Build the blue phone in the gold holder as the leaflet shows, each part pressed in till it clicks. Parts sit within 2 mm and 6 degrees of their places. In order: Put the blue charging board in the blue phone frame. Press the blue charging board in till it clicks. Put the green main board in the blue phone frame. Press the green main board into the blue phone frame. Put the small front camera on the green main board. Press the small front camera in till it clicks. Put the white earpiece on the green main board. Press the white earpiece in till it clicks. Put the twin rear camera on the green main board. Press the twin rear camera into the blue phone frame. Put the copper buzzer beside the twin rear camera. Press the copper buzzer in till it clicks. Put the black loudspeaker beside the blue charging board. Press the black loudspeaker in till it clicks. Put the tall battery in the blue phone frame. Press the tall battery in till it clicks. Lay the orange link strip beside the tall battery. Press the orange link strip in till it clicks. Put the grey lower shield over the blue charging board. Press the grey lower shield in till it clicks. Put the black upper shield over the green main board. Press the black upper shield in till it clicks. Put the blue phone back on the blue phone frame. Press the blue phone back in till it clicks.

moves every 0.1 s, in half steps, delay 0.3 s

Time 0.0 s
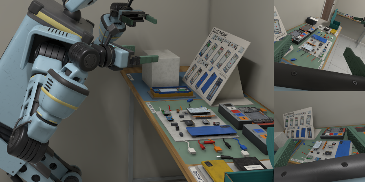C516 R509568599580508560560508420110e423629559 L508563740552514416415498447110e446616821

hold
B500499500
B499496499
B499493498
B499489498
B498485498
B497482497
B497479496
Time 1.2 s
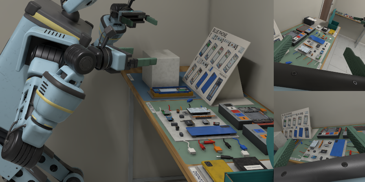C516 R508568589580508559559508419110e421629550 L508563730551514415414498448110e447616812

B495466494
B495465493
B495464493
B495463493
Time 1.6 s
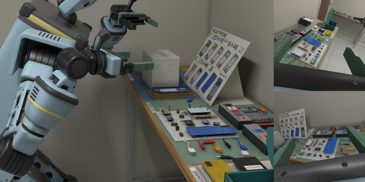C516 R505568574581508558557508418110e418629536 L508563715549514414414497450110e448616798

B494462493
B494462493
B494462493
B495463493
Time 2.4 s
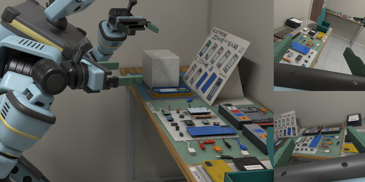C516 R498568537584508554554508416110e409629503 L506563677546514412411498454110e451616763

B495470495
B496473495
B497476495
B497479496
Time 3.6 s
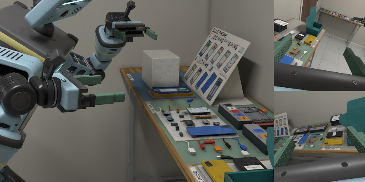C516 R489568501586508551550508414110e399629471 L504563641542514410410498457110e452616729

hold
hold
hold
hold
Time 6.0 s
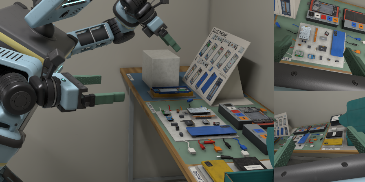C516 R489568501586507551550508414110e399629471 L534572648566574512519500402110e484566709

L499608502502500494473e492552519
L499610502501500491500e493558514
L499610502501500491500e492558512
L499608502503500492500e493556510
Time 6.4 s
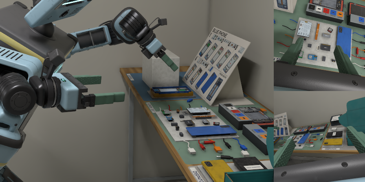C516 R489568501586508551550508414110e399629471 L534593649569572513518500402058e480570714

L500600500502502494500e493554503
L500594500501502496500e492548504
L499572502
L499550502501500498500
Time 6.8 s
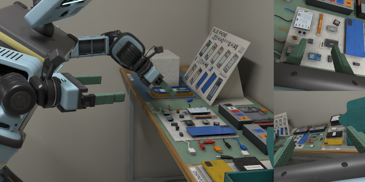C516 R489568501586508551550508414110e399629471 L534617649573567514518500402053e479582717

L500524500
hold
L500500500
hold
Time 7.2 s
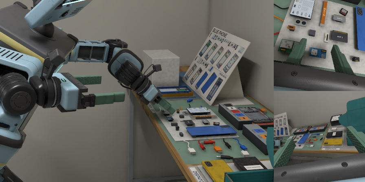C516 R489568501586508551550508414110e399629471 L534631649574566514518500402053e478591717

L500502500
L501508498
L502516497499498502500
L501520496
L499518497
L500512500
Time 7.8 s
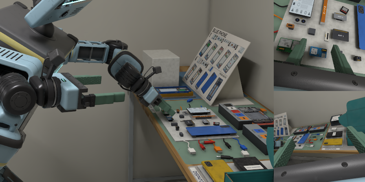C516 R489568501586508551550508414110e399629471 L534633649574566514518500402053e478592717

L500508500
hold
hold
L500500500500500500495
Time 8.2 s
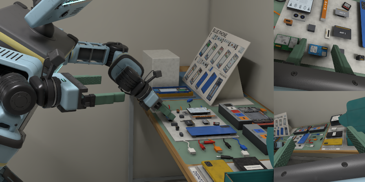C516 R489568501586508551550508414110e399629471 L534636648574566514519500402053e478594716

hold
L502500501500500500495
hold
L500500500500498500495
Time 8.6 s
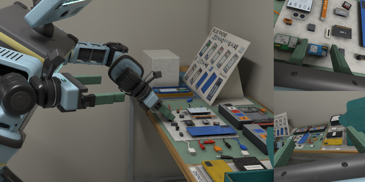C516 R489568501586508551550508414110e399629471 L534636648574566514519500402048e478594716

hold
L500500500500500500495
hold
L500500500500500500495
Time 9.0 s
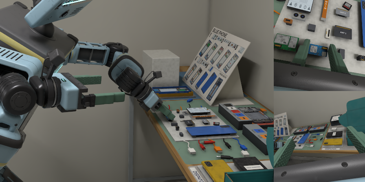C516 R489568501586508551550508414110e399629471 L534636648574566514519500402039e478595716

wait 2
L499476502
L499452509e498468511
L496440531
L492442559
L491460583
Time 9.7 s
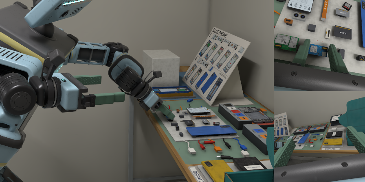C516 R489568501586508551550508414110e399629471 L534634648574566514519500402039e478594716

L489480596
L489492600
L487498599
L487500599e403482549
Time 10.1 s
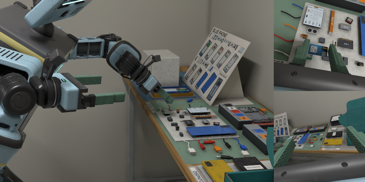C516 R489568501586507551550508414110e399629471 L533623660574566514519500402039e470586726

L489500600
L488500602500498500500
L486502601
L489500600
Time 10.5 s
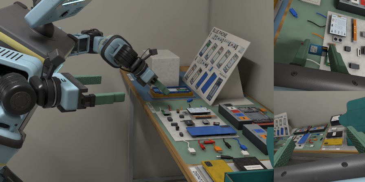C516 R489568501586507551550508414110e399629471 L530622682574566514519500402039e449584740

L489500600
L486502601
L487502599
L488510590
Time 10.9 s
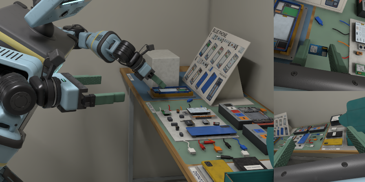C516 R489568501586507551550508414110e399629471 L528622705574566515520500402039e428581746

L491518575e466500501
L494526549
L498528525
L499522509
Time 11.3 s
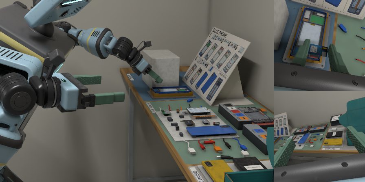C516 R489568501586507551550508414110e399629471 L526623726574566515520500402039e414578747

L500506500
hold
hold
L499510502
